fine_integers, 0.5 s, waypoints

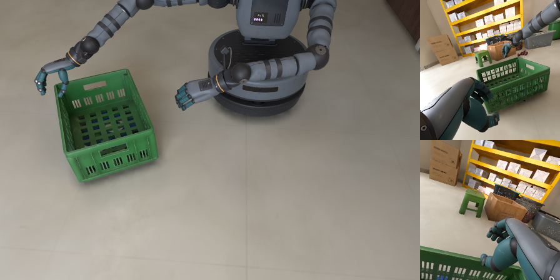R 373 -759 236, 40 -25 -88, 23 -91 36, 39, tips 15 20 124, 21 74 125, 4 74 125, -13 75 122, -28 77 109. L 382 -266 252, -29 -42 -86, -44 86 -27, 37, tips 15 -21 124, 21 -72 125, 4 -72 125, -12 -73 122, -28 -74 109. Camera 1215 -133 954, -68 -4 -74, -8 100 1
37279,-75926,23593,27436,4269,5300,3912,1495,1979,12405,2091,7379,12498,405,7404,12525,-1288,7498,12197,-2766,7682,10943,38228,-26643,25193,5524,-26501,5112,3659,1500,-2079,12402,2057,-7245,12533,389,-7229,12507,-1239,-7286,12203,-2791,-7425,10937

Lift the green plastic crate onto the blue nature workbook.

37292,-75800,26566,27440,4402,5314,3911,1503,2039,12407,2091,7323,12499,408,7412,12522,-1285,7509,12195,-2773,7698,10942,38225,-26645,25194,5525,-26504,5111,3704,1488,-2015,12421,2051,-7300,12520,391,-7221,12524,-1236,-7262,12200,-2801,-7364,10934
